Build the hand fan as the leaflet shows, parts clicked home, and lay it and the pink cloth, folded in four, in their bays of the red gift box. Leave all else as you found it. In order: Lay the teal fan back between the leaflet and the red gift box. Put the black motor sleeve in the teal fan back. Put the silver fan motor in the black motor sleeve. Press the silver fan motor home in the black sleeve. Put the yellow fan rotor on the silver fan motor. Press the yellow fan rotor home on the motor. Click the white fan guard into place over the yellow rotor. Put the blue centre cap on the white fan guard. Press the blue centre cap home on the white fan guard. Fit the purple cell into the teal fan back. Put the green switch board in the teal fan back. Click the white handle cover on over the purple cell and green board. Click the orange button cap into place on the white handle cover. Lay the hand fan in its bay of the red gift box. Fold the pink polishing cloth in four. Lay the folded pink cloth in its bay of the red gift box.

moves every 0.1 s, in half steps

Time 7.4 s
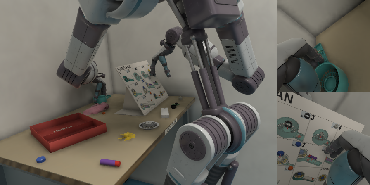C512 R524542570500600499439501580119t521486652i530630654m506630655e623548501 L419581614483598505472500404114t521509653i530375655m506375655e424518475

Lt500493500i500505500m500506500
Lt500491500i500508500m500509500
Lt500490500i500509500m500510500
Lt500490500i500510500m500511500
Lt500496500i500508500m500505500
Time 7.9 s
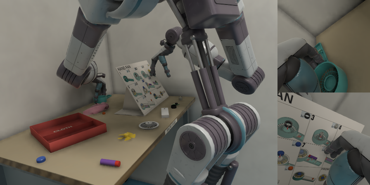C512 R524542570500600499439501580119t521486652i530630654m506630655e623548501 L419581614483598505472500404089t521497653i530387655m506388655e424518475

Lt500501500i500498500m500500499
Lt500493501i500499500m500500499
Lt500486501i500505501m500503500
Lt500482500i500510500m500506500
Lt501485500m500507500
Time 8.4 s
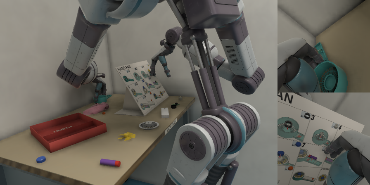C512 R524542570500600499439501580119t521486652i530630654m506630655e623548501 L419581614483598505472500404086t521494654i530387655m506388654e424518475

hold
L501498502
L503496500
L504488499t500485500
L506478495
